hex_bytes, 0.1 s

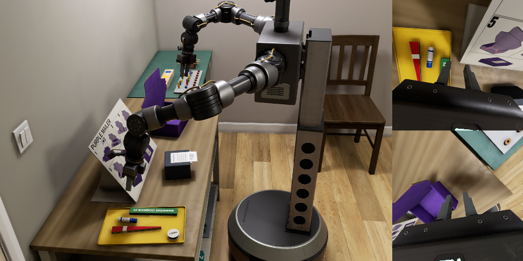R -106 819 2033, -20 98 -9, 69 20 70, 26. L -293 905 1158, -25 97 6, 18 -1 98, 31. Base. Camera 1015, -2 50 86, 100 5 0

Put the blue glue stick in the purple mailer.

800800800800800800C437D16E48687F67D67F6B87800800800
